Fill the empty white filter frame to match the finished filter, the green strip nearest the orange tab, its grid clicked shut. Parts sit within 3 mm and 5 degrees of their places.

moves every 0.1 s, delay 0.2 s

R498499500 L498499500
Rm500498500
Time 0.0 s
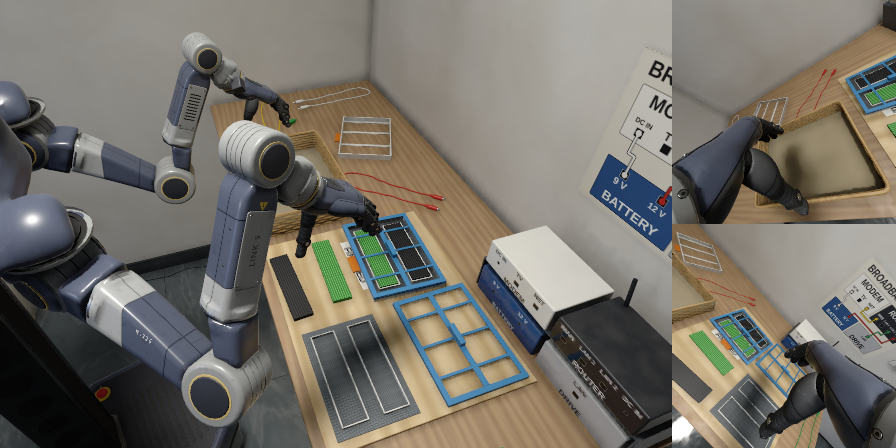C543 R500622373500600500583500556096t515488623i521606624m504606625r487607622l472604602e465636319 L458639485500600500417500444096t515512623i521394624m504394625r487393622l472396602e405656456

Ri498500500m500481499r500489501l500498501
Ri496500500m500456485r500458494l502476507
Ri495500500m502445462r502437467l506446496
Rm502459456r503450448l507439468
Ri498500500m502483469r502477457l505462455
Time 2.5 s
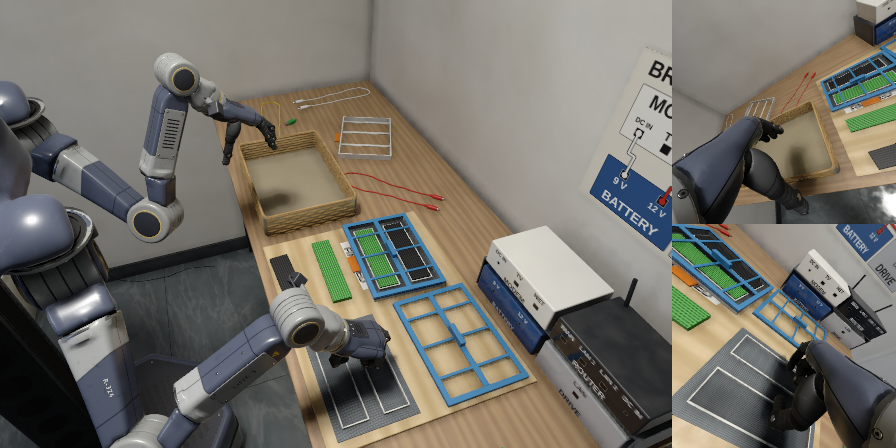C543 R512689357500600500594500534025t516519607i516574608m506544574r490540566l479539559e430671309 L452639460500600500417500444096t515512623i521394624m504394625r487393622l472396602e405655422

R499500500
hold
hold
hold
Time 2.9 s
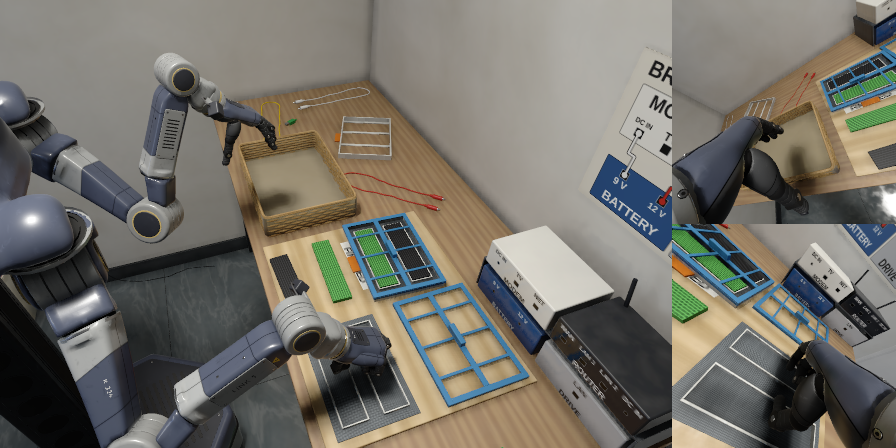C543 R513692357500600500594500534025t516519607i516574608m506544574r490540566l479539559e428673309 L452639460500600500417500444096t515512623i521394624m504394625r487393622l472396602e404655422

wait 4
R498498500 L498499500
L497499500
R498498500
hold
hold
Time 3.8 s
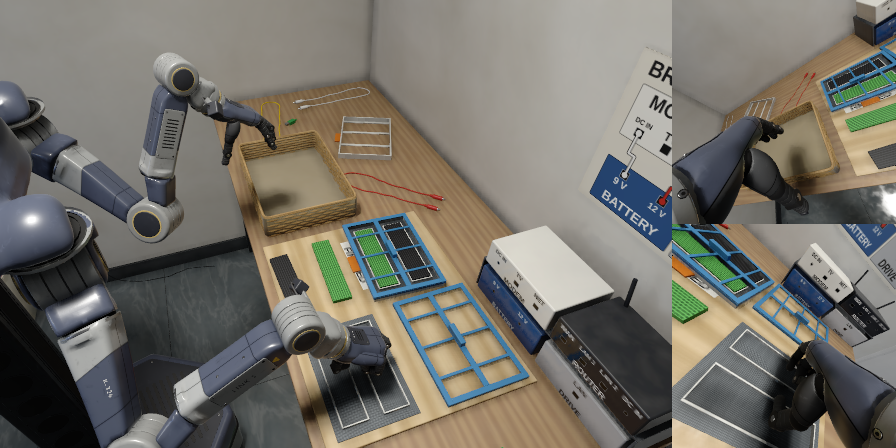C543 R512691357500600500594500534025t516519607i516574608m506544574r490540566l479539559e428673309 L452639460500600500417500444096t515512623i521394624m504394625r487393622l472396602e405655422

R498501500
R497509500501501500500
R497516499
R497516499
R498512500
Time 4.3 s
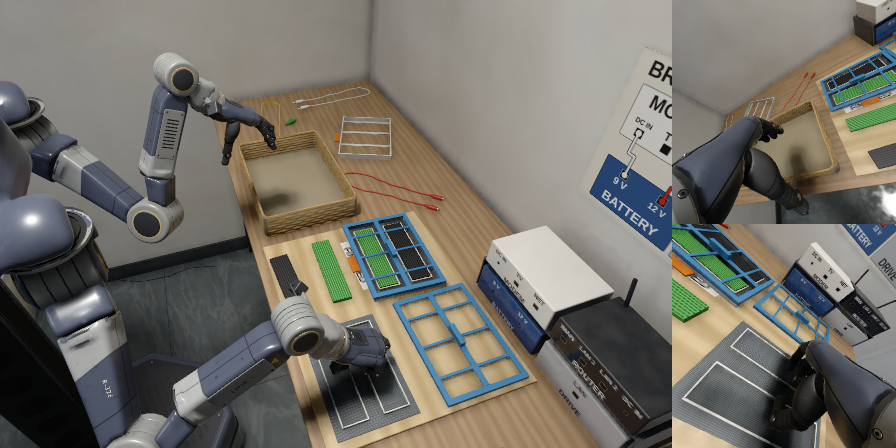C543 R512693357500600500594500534025t516519607i516574608m506544574r490540566l479539559e427674310 L452639460500600500417500444096t515512623i521394624m504394625r487393622l472396602e405655422

R499506500
R499501500
hold
Rt501504500i501496500
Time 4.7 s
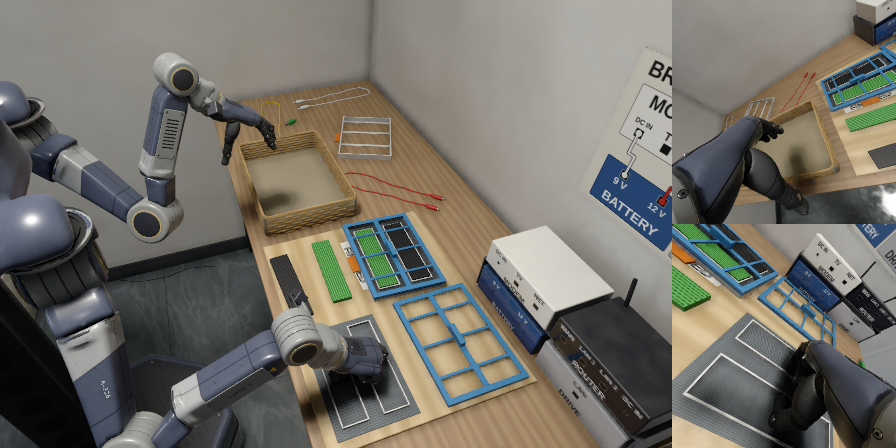C543 R512699356500600501594500533025t516519607i516574608m506544574r490540566l479539559e424677311 L452639460500600500417500444096t515512623i521394624m504394625r487393622l472396602e405655422

Rt501511500i501488500
Rt501511500
Rt500506500i500498500
Rt500497499i501498498m500500499r500500499
Rt500499498i501496497m500500497r500500497l500500498
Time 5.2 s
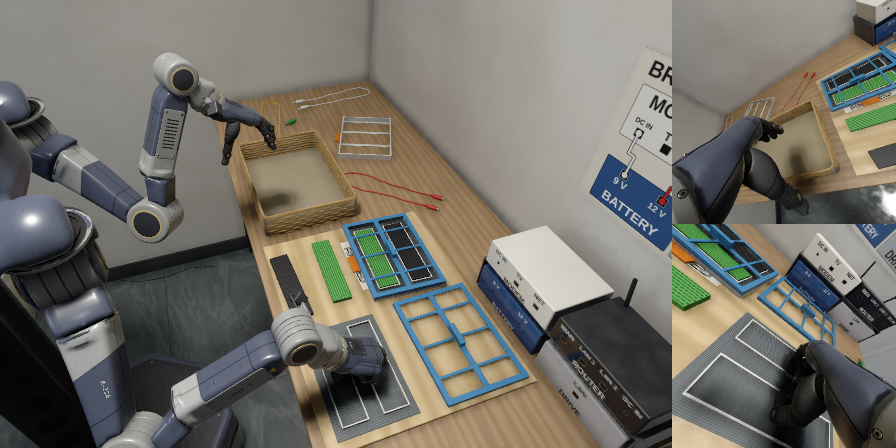C543 R512699356500600501594500533017t517524607i517568609m506544574r490540566l479539559e424677311 L452639460500600500417500444096t515512623i521394624m504394625r487393622l472396602e405655422

Rt500502498i501493497
Rt500504498i500495498m500500497r500500497l501500497
Rt501506498i501493498m500500497r500500497
Rm500500497r500500497l501501498
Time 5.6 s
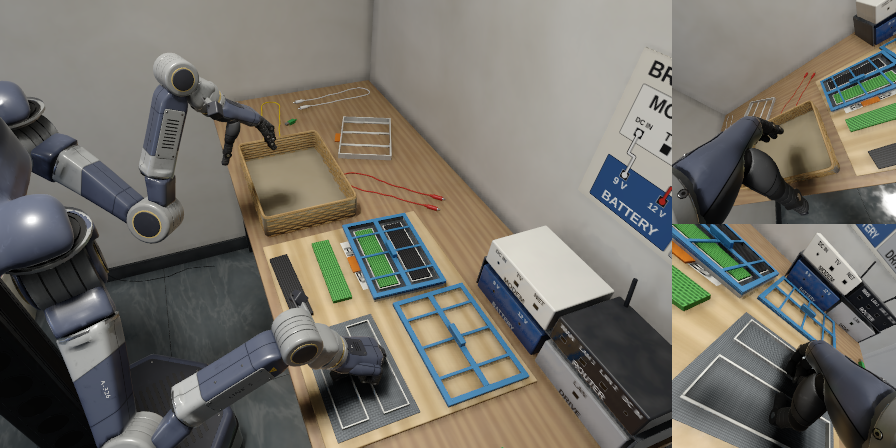C543 R512699356500600500594500533018t517523606i517567607m506544572r490540564l479539558e424677311 L452639460500600500417500444096t515512623i521394624m504394625r487393622l472396602e405655422

Rt500506498m500500497r500500497l500500498
Rt499505498m500500497r500500497l500500498
R499498500
R499491500m500500497r500501497l500501498
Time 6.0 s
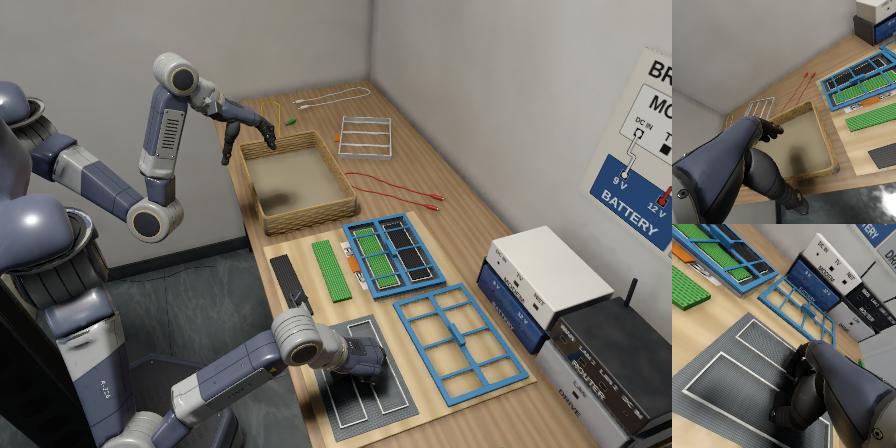C543 R511699356500600501594500533017t518524607i517568608m506544568r490540561l479540555e424677311 L452639460500600500417500444096t515512623i521394624m504394625r487393622l472396602e405655422

R499482500
R499475500t500505498m500500497l500501498e512488491
R498474500e513487491
R498483501m500501499r500501499l500501499e508491495
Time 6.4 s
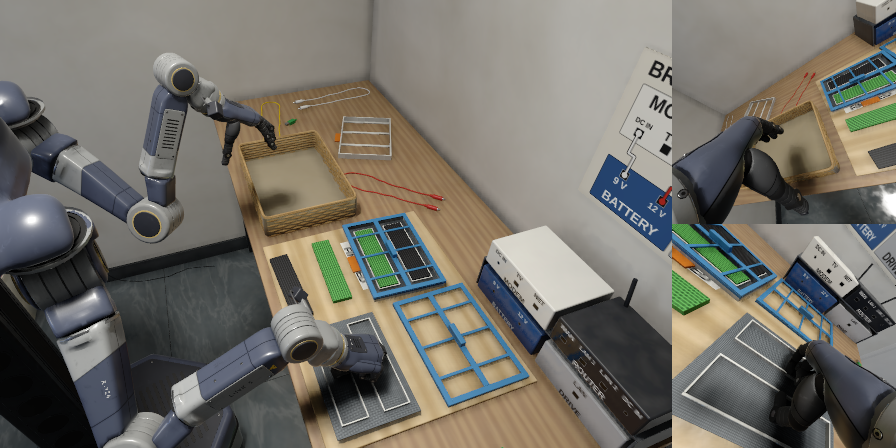C543 R512695356500600500594500533017t517524607i517568608m506544565r490540558l479540552e426675311 L452639460500600500417500444096t515512623i521394624m504394625r487393622l472396602e405655422

R499493501e503497499
hold
Rr499502499
R499500500
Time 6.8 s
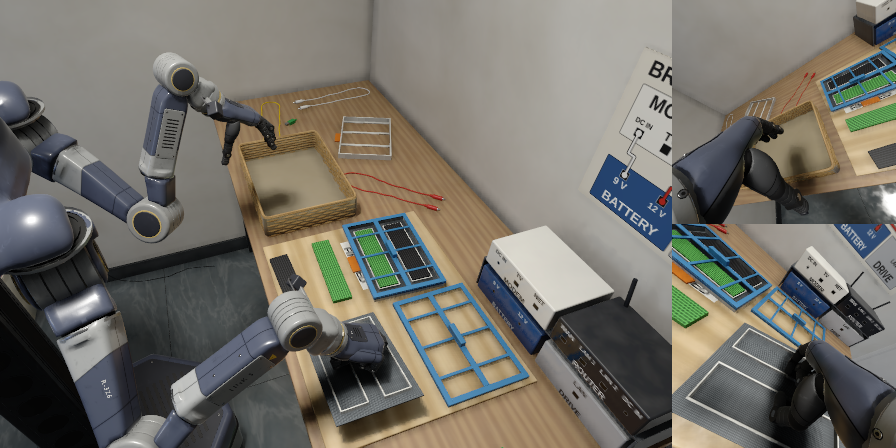C543 R511688356500600500594500533017t517524607i517567608m506545563r490541557l478541551e429672308 L452639460500600500417500444096t515512623i521394624m504394625r487393622l472396602e405655422

R499504499504500502500
R499508499509500504500
R499511498512500505500
R500512498512500505500
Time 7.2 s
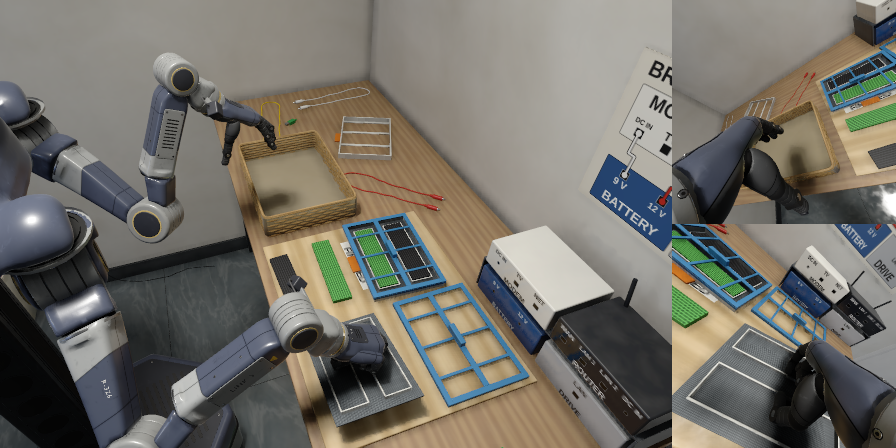C543 R512689356499600503594500533018t517524607i517568608m506545563r490543556l478541551e428672308 L452639460500600500417500444096t515512623i521394624m504394625r487393622l472396602e405655422

R500511498510500504500
R499509499507500503500
R499507500504500501500
R498506500t500504498i501494498
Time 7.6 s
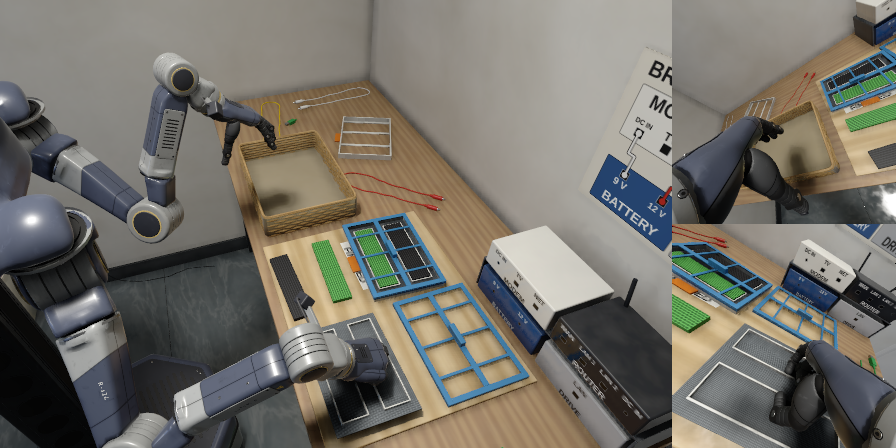C543 R512694356491598520594502534018t517524607i517568608m506545563r490543556l478541551e425675310 L452639460500600500417500444096t515512623i521394624m504394625r487393622l472396602e405655422

R498503500t500501499i500498499
Rt500499500i500501500
Rt500497500i500502500
Rt500496501i500504500
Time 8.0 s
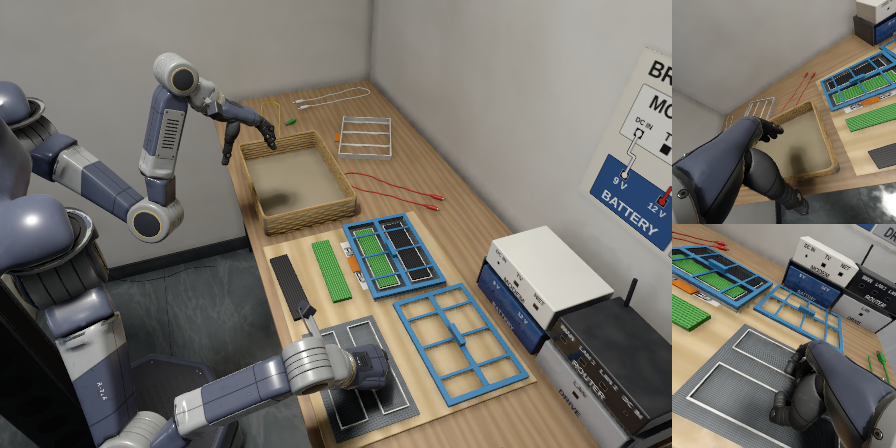C543 R511697356490597523594501534018t517524607i517568608m506545563r490543556l478541551e424677312 L452639460500600500417500444096t515512623i521394624m504394625r487393622l472396602e405655422

Rt499496500i499506500m500499504r500499502l500499502
Rm500500506r500498506l501498505
Rt499499499m500500506r500499504l500499504
R499498500m500500506r500497504
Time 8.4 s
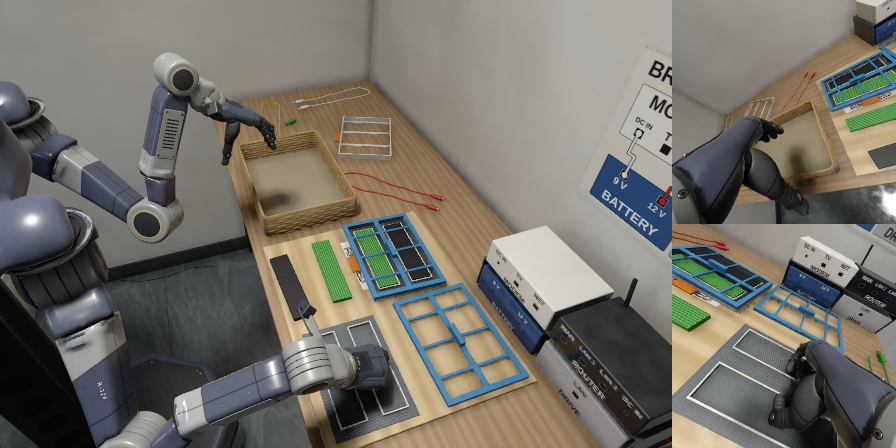C543 R511697356490597523594501534023t517520608i517572608m506545564r490543556l478541551e424677311 L452639460500600500417500444096t515512623i521394624m504394625r487393622l472396602e405655422

R499491500m500499505r500498504l500500502
R499483500m500499504
R498483501e508490493
R498487501r500501502l501500502
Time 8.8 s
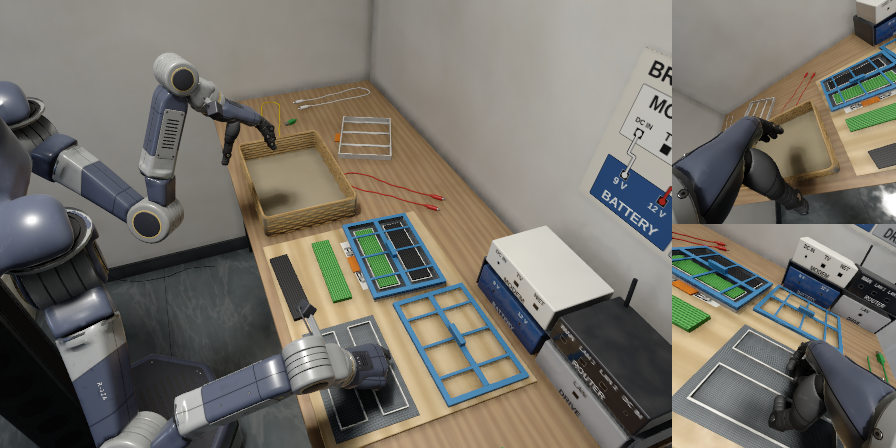C543 R512696356490597523594501534025t516519607i516574608m506544572r490539562l478540556e424676311 L452639460500600500417500444096t515512623i521394624m504394625r487393622l472396602e405655422

R499491500
R499495500
Rl500500501
hold
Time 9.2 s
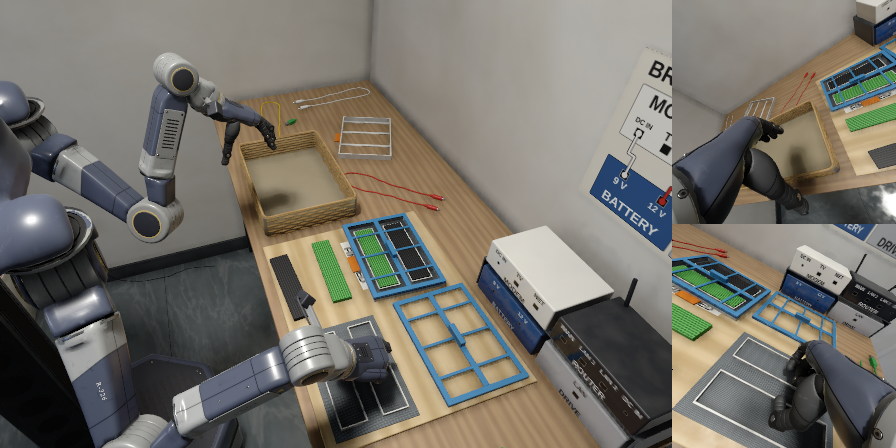C543 R511690356490597523594501534025t516519607i516574608m506543574r490540565l479540558e427673309 L452639460500600500417500444096t515512623i521394624m504394625r487393622l472396602e404655422

Rl500499501
hold
R499499500
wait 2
R498502501495500498500
R498506501490501496500
R498509502487501495500
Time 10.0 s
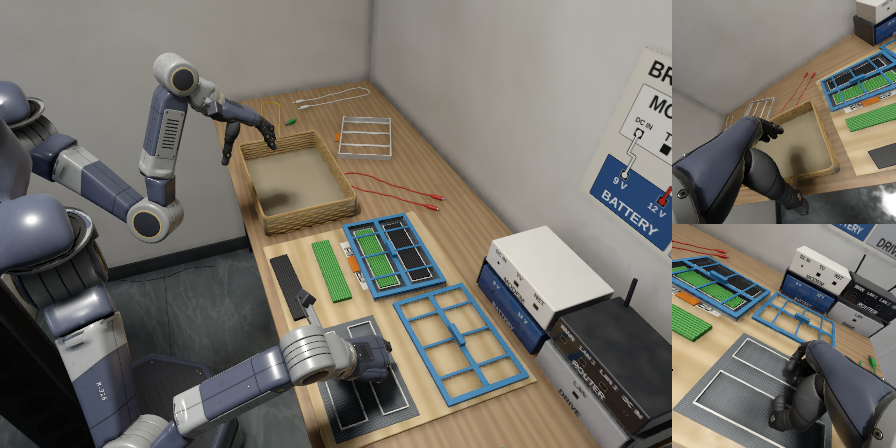C543 R512690356491597522594502534025t516519607i516574608m506543574r490540566l478539560e427673309 L452639460500600500417500444096t515512623i521394624m504394625r487393622l472396602e404655422

R498510502487501494500
R498511501490501495500
R498511500494501497500
R498510500497500499500
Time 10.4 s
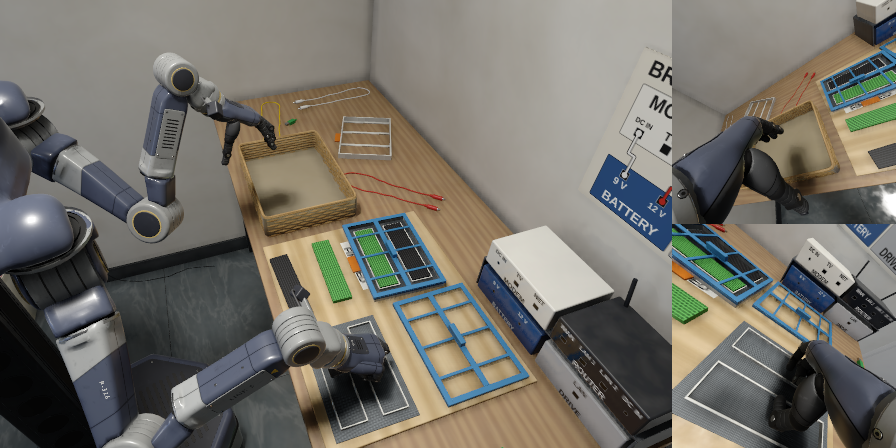C543 R511695356498600504595500532025t516519607i516574608m506543574r490540566l478539560e426674310 L452639460500600500417500444096t515512623i521394624m504394625r487393622l472396602e404655422

R499508501
R499504501
R499501501
hold
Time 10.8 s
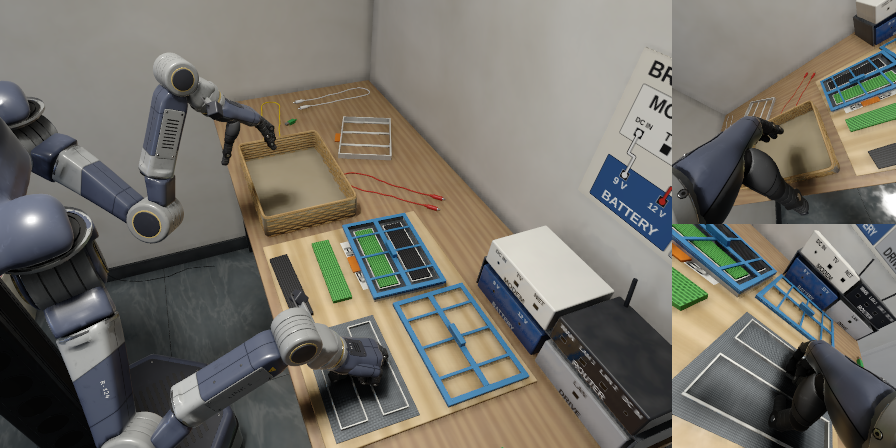C543 R511699356500600500595500532025t516519607i516574608m506543574r490540566l478539560e424676311 L452639460500600500417500444096t515512623i521394624m504394625r487393622l472396602e405655422

Rt501504500i501496500
Rt501511500i501488500
Rt501511500
Rt500499500i500501500
Rt500499498i500500498m500500498r500500499l501501499
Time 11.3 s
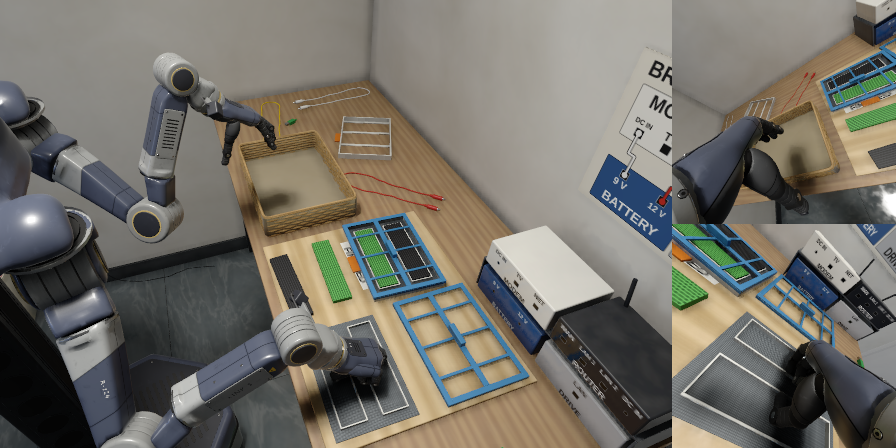C543 R511699356500600500595500532017t517524607i517568608m506543574r490540566l478539560e424677312 L452639460500600500417500444096t515512623i521394624m504394625r487393622l472396602e404655422

Rt500502497i501498497m500500497r500500497l501500497
Ri501496498m500500497l501500497
Rt501506499i501494499m500500497r500500497l501500497
Rm500500497r500500497l501501497
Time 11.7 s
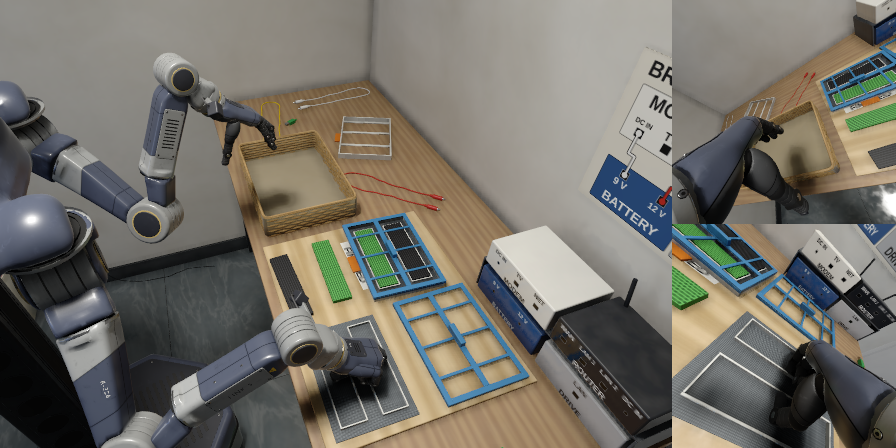C543 R511699356500600500595500532018t517523606i517569607m506543572r490540564l479539558e424677312 L452639460500600500417500444096t515512623i521394624m504394625r487393622l472396602e404655422

Rm500500497
Rt501506498i501494498m500500497r500500497l500500498
Rm500500497r500501497l500500498
R499498500
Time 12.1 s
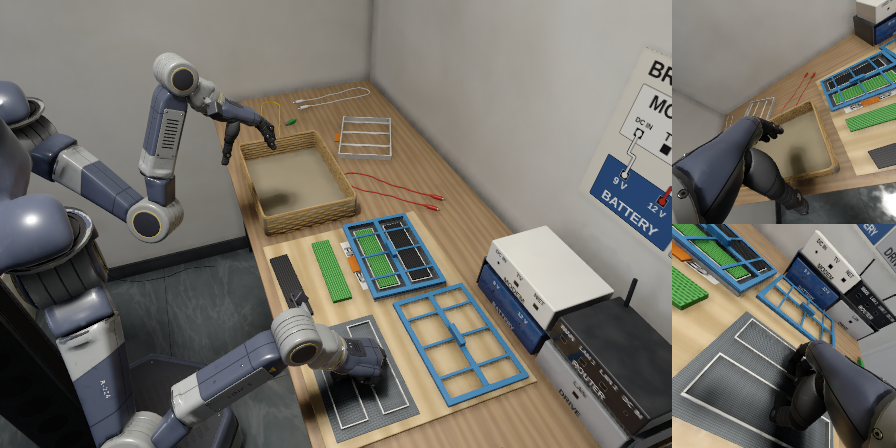C543 R511699356500600500595500532017t517524606i517568607m506543568r490540561l479540554e424677312 L451639460500600500417500444096t515512623i521394624m504394625r487393622l472396602e404655422

R499491500m500500497r500501498l500501498
R499482500
R498475500e511489492
R498474500m500501499r500501499l500501499e512487491
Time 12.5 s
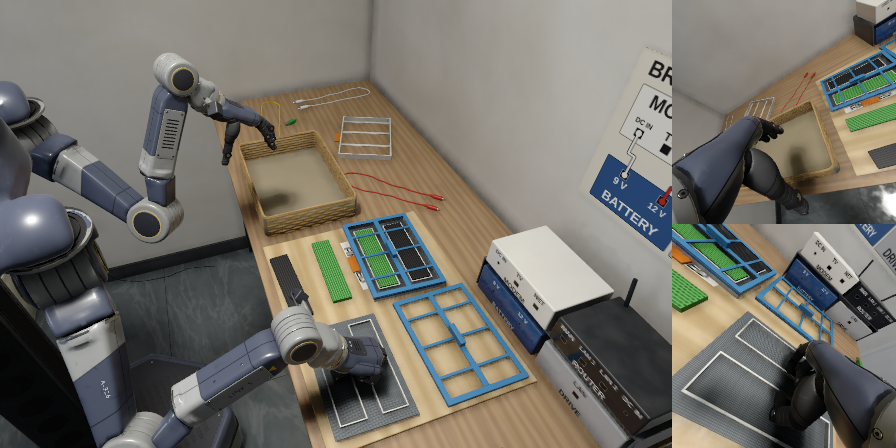C543 R511697356500600500595500532017t518524606i518568608m506544565r490541558l479540552e424676311 L452639460500600500417500444096t515512623i521394624m504394625r487393622l472396602e404655422

R499483500
R499493501
Rt499505499m500501499r499501499
hold
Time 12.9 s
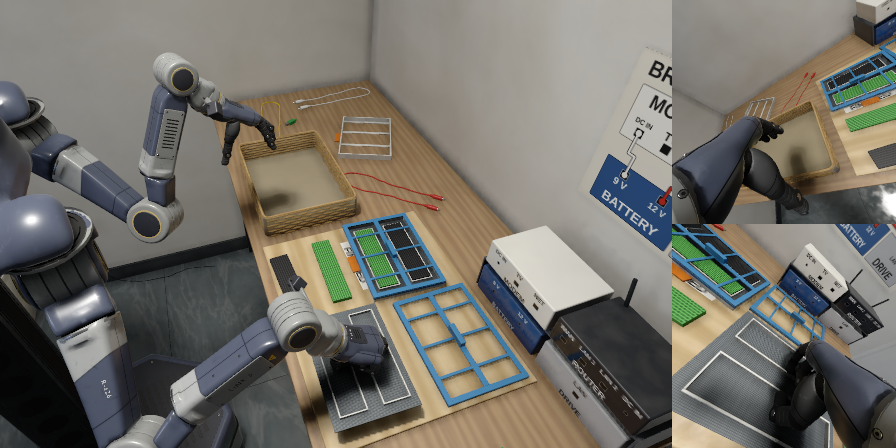C543 R511689356500600500595500532017t518524606i518568608m506544563r490542557l478542551e429672308 L452639460500600500417500444096t515512623i521394624m504394625r487393622l472396602e405655422

hold
R499495500e500496500 L498495500e500495499
R499488500e500489500 L498488500e500489499
R499481500e500482500 L499482501e500482499
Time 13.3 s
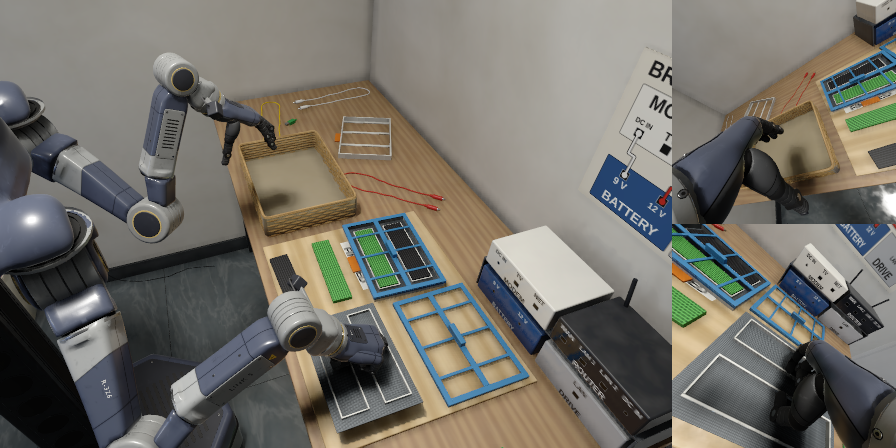C543 R511688356500600500595500532018t517524607i518568608m506545562r490542556l478542551e429672308 L452639460500600500417500444096t515512623i521394624m504394625r487393622l472396602e405655422

R498475500e501478500 L498476501e501477500
R498471500e503476499 L498471500e503473501
R499474500e502477499 L498474500e502476501
R499477500e501478500 L499478500e500478500
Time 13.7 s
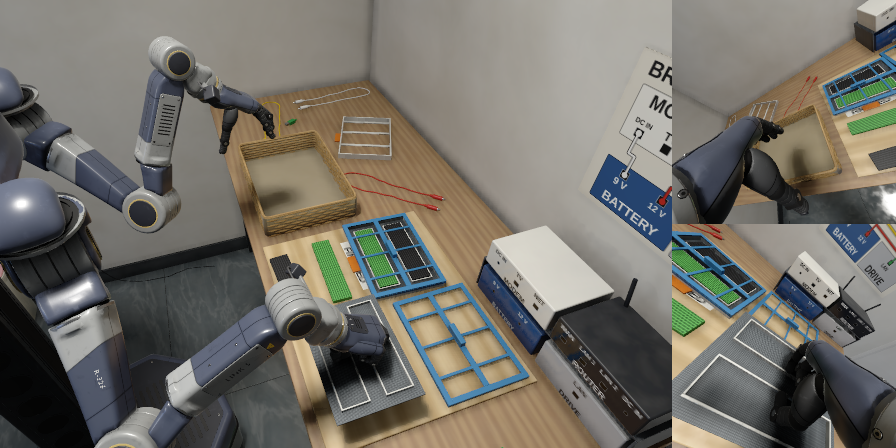C543 R511679356500600500595500532018t517524607i518568608m506545562r490542556l478542551e429665308 L451630460500600500417500444096t515512623i521394624m504394625r487393622l472396602e405648422

R499478501e500479500 L499479501e500479500
R499478501e500479500 L498479501e500479500
R499479500e500479500 L498479500e500480500
R498479500e499480500 L498480500e499480500
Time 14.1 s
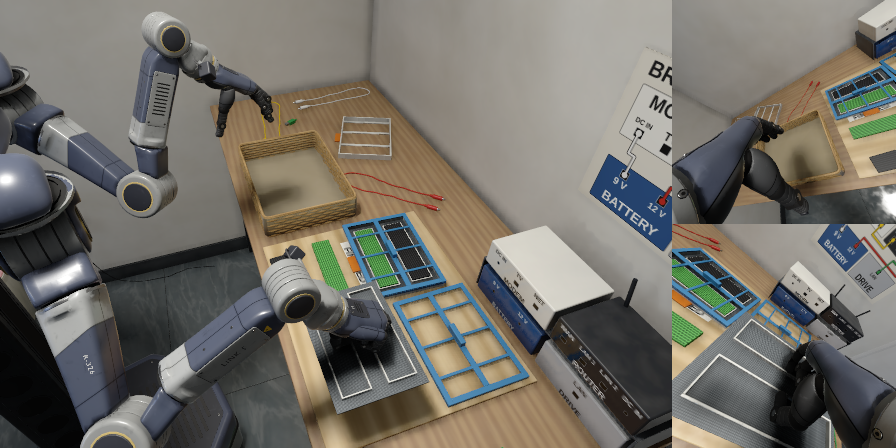C543 R511669356500600500595500532018t517524607i518568608m506545562r490542556l478542551e429655308 L452620460500600500417500444096t515512623i521394624m504394625r487393622l472396602e405637422

R498482500e498481501 L498482500e498482499
R499487500e497484501 L498487500e497487499
R499494500
hold
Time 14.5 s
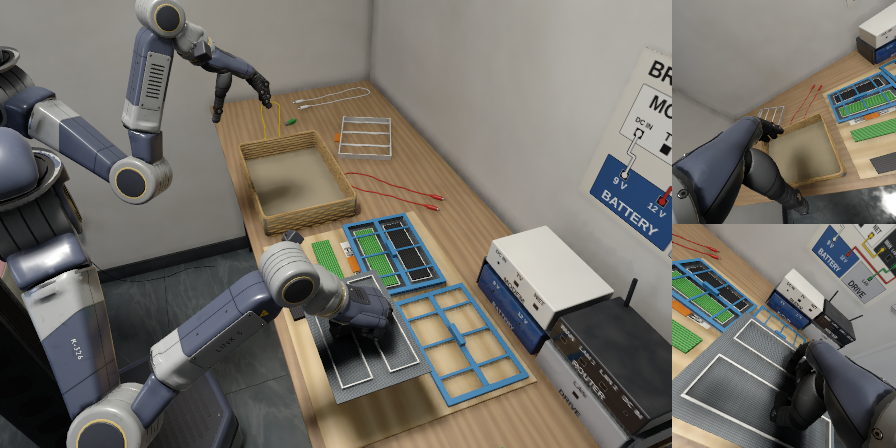C543 R511661356500600500595500532018t517524607i518568608m506545562r490542556l478542551e429646308 L451612460500600500417500444096t515512623i521394624m504394625r487393622l472396602e405629422

hold
R499498500500500499500
hold
hold
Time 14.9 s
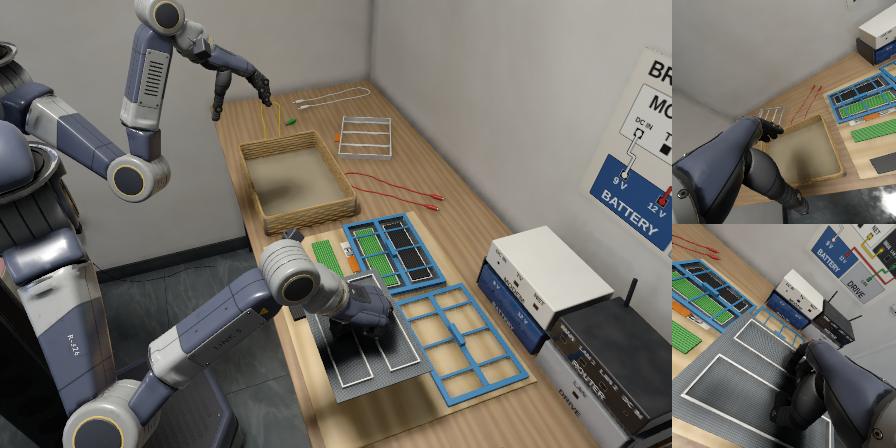C543 R511661356500600500595500532018t517524607i518568608m506545562r490542556l478542551e429644308 L452612460500600500417500444096t515512623i521394624m504394625r487393622l472396602e404627422

B504504503
B510510509
B517517515
Rt501505498r500501500 B523523521
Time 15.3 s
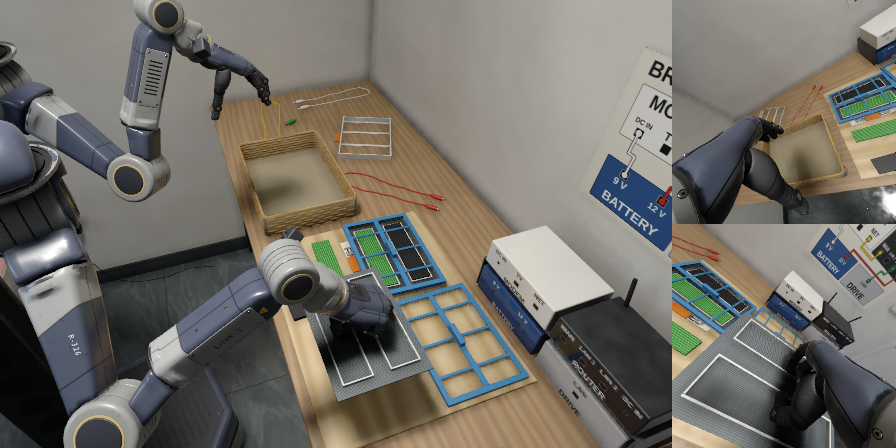C543 R512661357500600501595499532018t517524607i518568608m506545562r490542556l478542551e429644309 L451611461500600500418500443096t515512623i521394624m504394625r487393622l472396602e404627423

L499501505 B528529526
B533534530
B538539534
R498498500 B541543537
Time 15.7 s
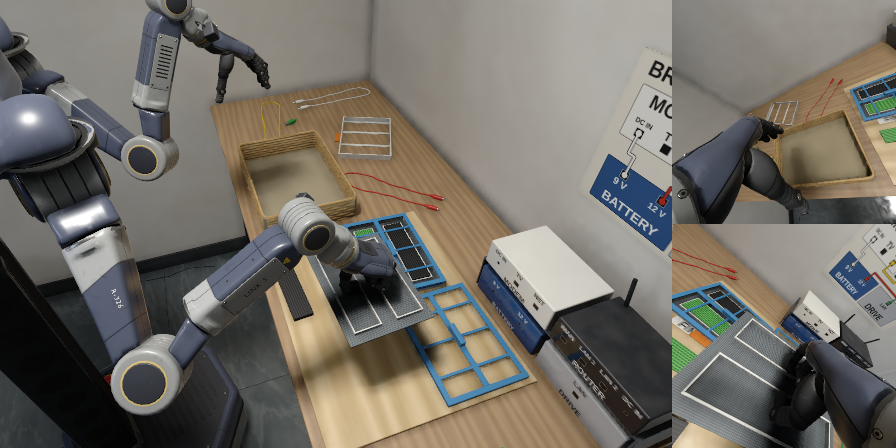C543 R516661384500600500592500539018t517524607i518568608m506545562r490543556l478542551e436644327 L449612483500600500422500438096t515512623i521394624m504394625r487393622l472396602e405627439

B544546540
B546549543
B547550544
B547550544
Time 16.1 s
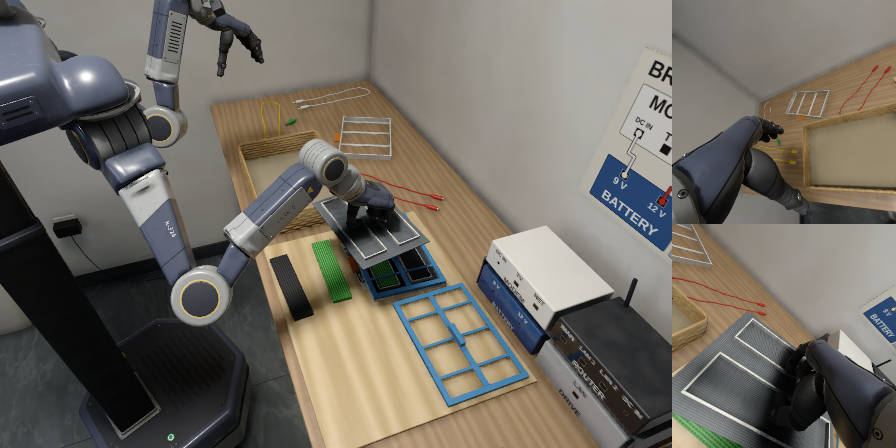C543 R519661429500600500587500549018t517524607i518568608m506545562r490543556l478542551e445644362 L440612520500600500430500429096t515512623i521394624m504394625r487393622l472396602e402627470

B547549543
B545548542
B543545539
B540542537
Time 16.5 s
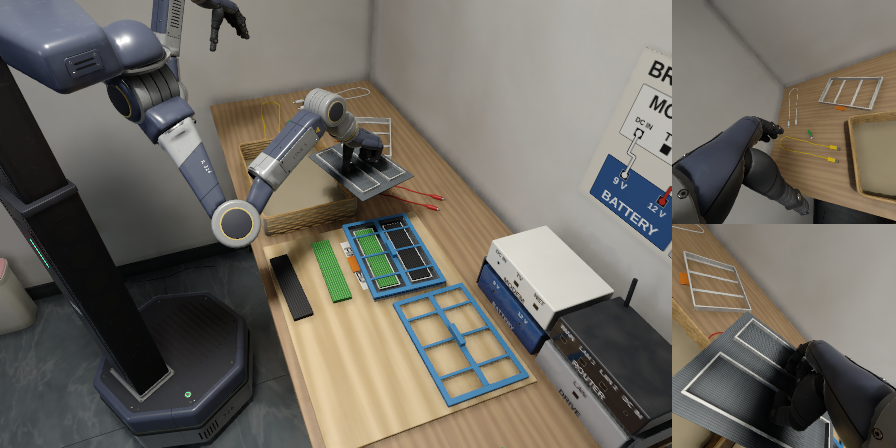C543 R516661481500600500580500560018t517524607i518568608m506545562r490543556l478542551e452644404 L426612560500600500440500420096t515512623i521394624m504394625r487393622l472396602e394627505

B536538533
B532533529
B527527524
B521521519
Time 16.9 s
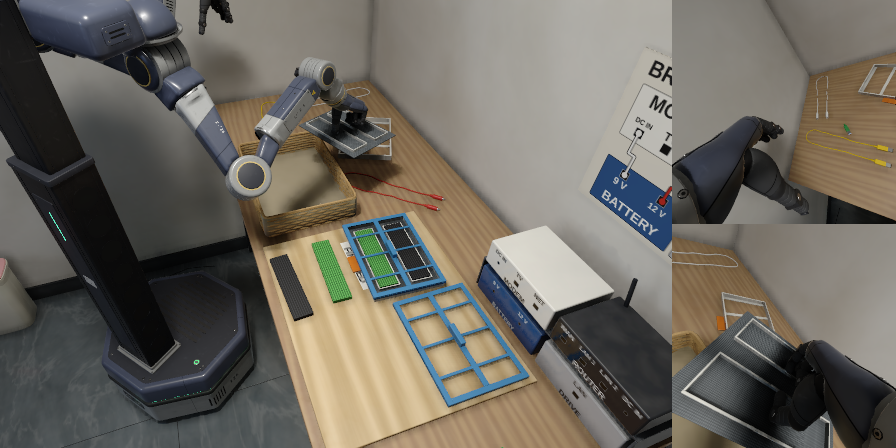C543 R508661522500600500573500569018t517524607i518568608m506545562r490543556l478542551e452644440 L410612591500600500449500414096t515512623i521394624m504394625r487393622l472396602e384627534

B514514513
B508508507
hold
hold
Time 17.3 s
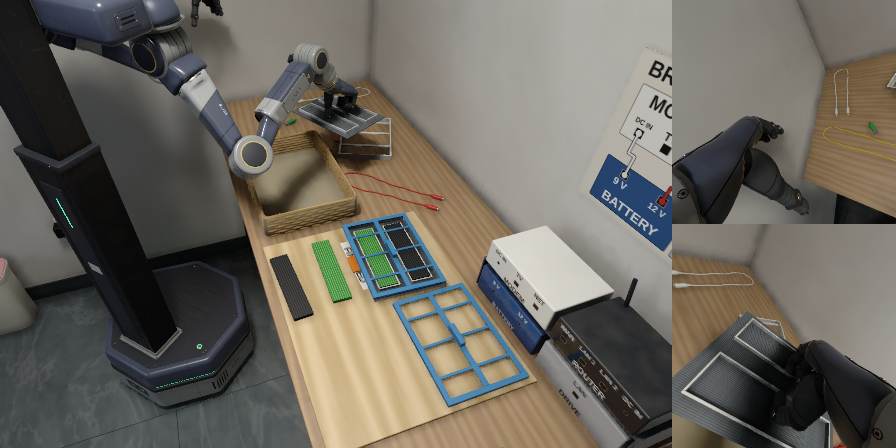C543 R502661541500600500569500572018t517524607i518568608m506545562r490543556l478542551e451644459 L401612606500600500453500412096t515512623i521394624m504394625r487393622l472396602e378627549

hold
hold
hold
hold
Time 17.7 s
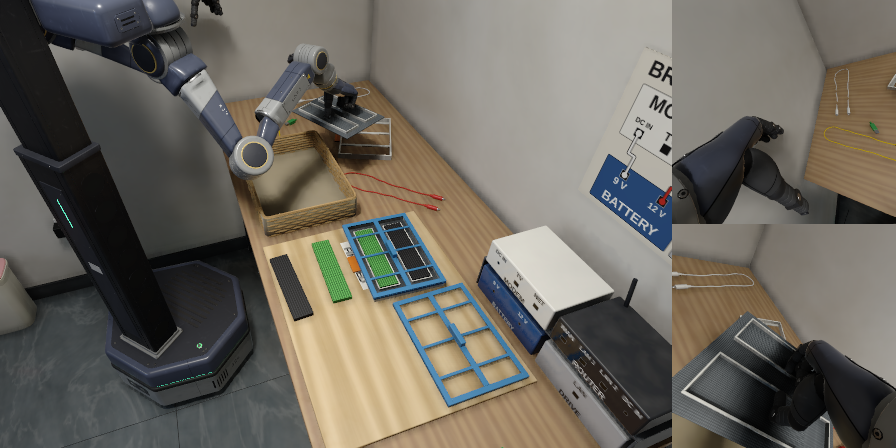C543 R503661541500600501569500572018t517524607i518568608m506545562r490543556l478542551e451644461 L401611605500600500453500412096t515512623i521394624m504394625r487393622l472396602e377627550

hold
hold
R504503498500504500500
R509508498500508500500
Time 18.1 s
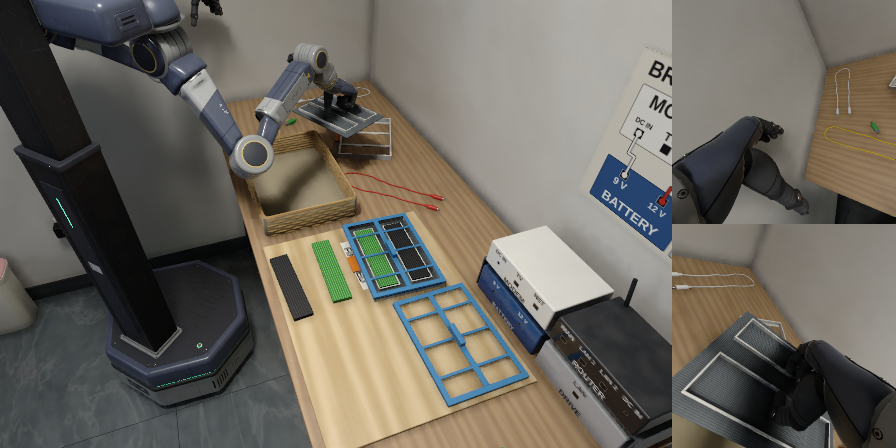C543 R503661542500600500569500572018t517524607i518568608m506545562r490543556l478542551e451644461 L401612606500600500453500412096t515512623i521394624m504394625r487393622l472396602e377627550

R512512499500512499500
R515515498500515499500
R518517497500517499500
R519517497500517499500
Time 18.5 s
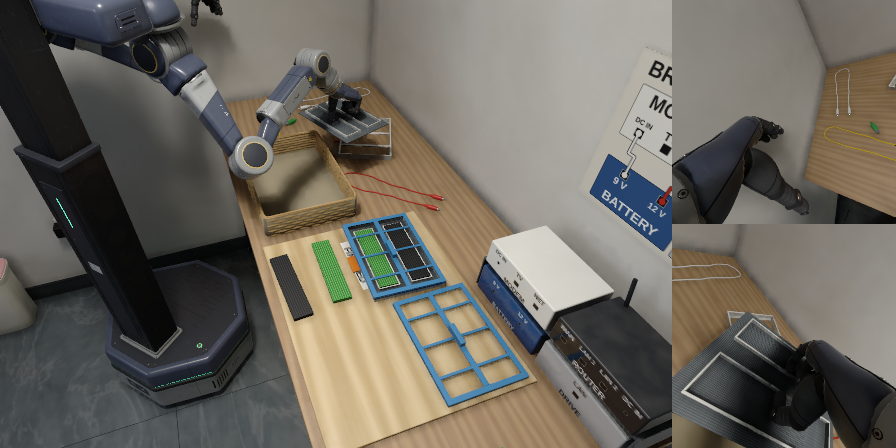C543 R507665541500600500578500562018t517524607i518568608m506545562r490543556l478542551e451646462 L401611605500600500453500412096t515512623i521394624m504394625r487393622l472396602e377627550

R519517497500516499500
R519517497500516499500
R518517497500516499500e505500510
R518517497500517499500e506498510
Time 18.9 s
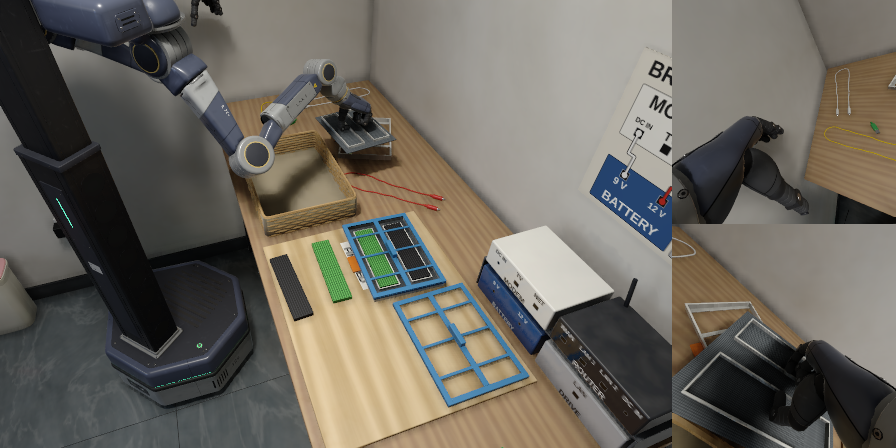C543 R516673540501600500591499541018t517524607i518568608m506545562r490543556l478542551e450648467 L401611605500600500453500412096t515512623i521394624m504394625r487393622l472396602e377627550

R519517497499517499500
R519517497499516499500
R518516497500516499500
R516514497500515499500
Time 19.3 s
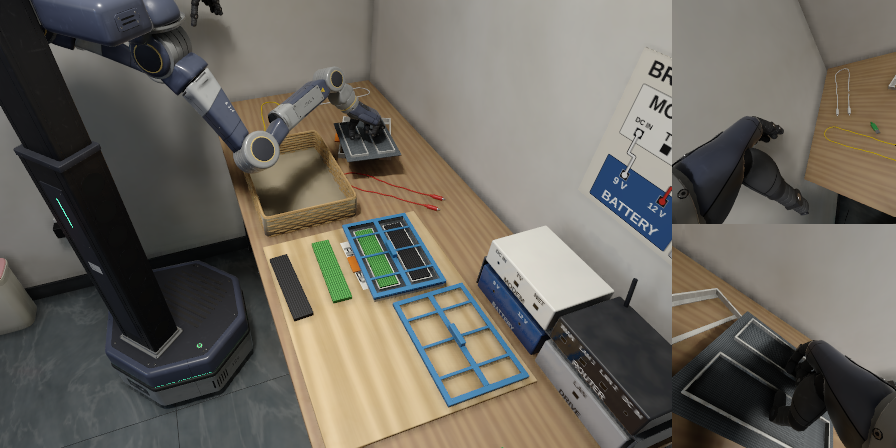C543 R525681539501600499599499516018t517524607i518568608m506545562r490543556l478542551e452647471 L401611605500600500453500412096t515512623i521394624m504394625r487393622l472396602e377627550

R512510498500511499500
R508506499500508499500
R504503499500505499500
R501501499
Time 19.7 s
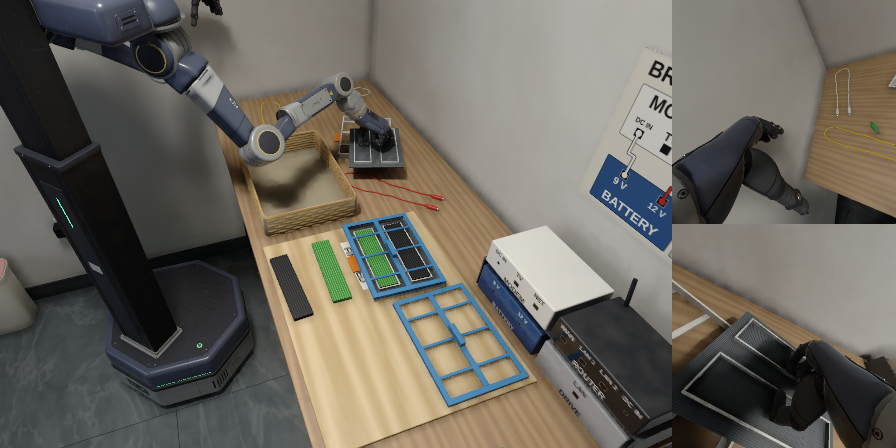C543 R532687538501600498600498497018t517524607i518568608m506545562r490543556l478542551e455647477 L401612606500600500453500412096t515512623i521394624m504394625r487393622l472396602e377627550

hold
hold
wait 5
R496501511
R494503525
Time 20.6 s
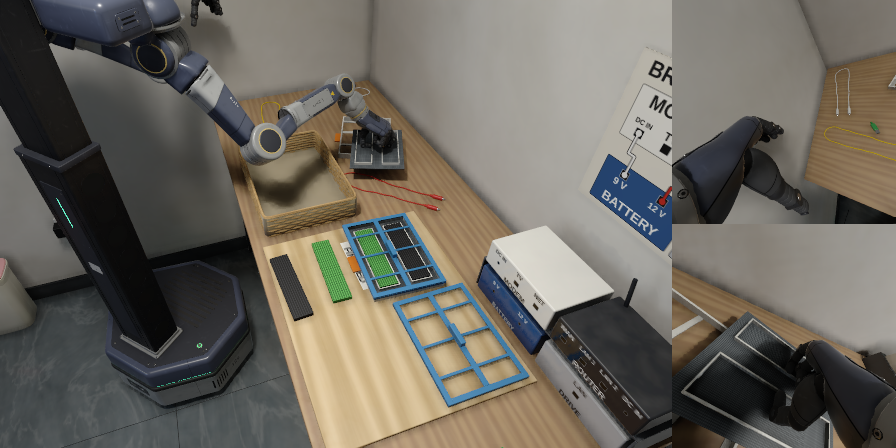C543 R533688538502600498600498494018t517524607i518568608m506545562r490543556l478542551e455646478 L401611605500600500453500412096t515512623i521394624m504394625r487393622l472396602e377627550

R492504538
R490505545e512490531
R489505547e511489535
R490505544500500499500e508489536
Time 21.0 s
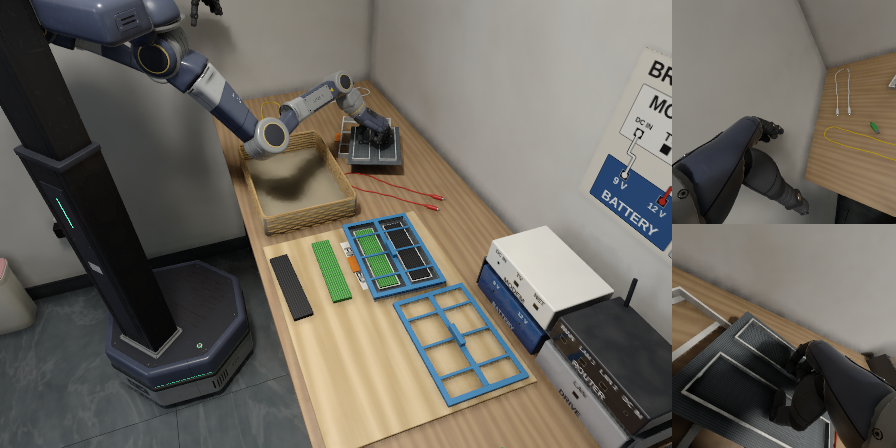C543 R531690547502600498600498494018t517524607i518568608m506545562r490543556l478542551e458645485 L401611605500600500453500412096t515512623i521394624m504394625r487393622l472396602e377627550

R492505534
R495505522
R497506512
R498506507
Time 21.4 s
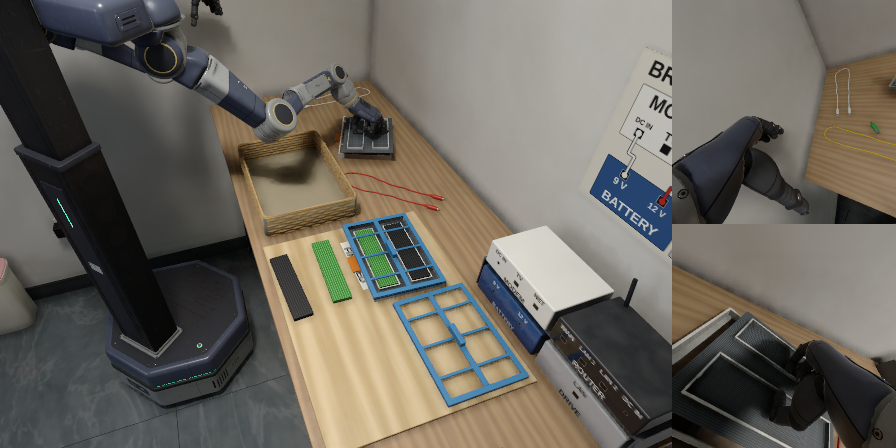C543 R528693566502600498600497494018t517524607i518568608m506545562r490543556l478542551e461641499 L401612606500600500453500412096t515512623i521394624m504394625r487393622l472396602e377627550

R497504505
R496501504
R495499504
R496500502501501501500
